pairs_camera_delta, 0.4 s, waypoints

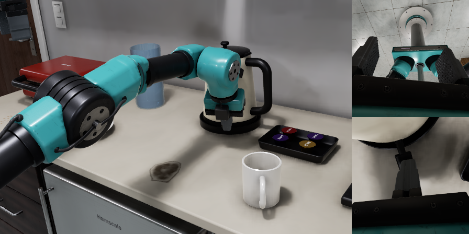R 137 15 1087, 18 70 69, 95 6 -31, 0. L -358 -191 907, 7 92 39, 56 29 -78, 94. Camera 499, -7 -92 -39

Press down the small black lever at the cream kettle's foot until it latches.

R: position x=+1 y=+13 z=+6 rotation rx=+0.1 ry=+0.0 rz=-0.1 | L: position x=+0 y=+0 z=+0
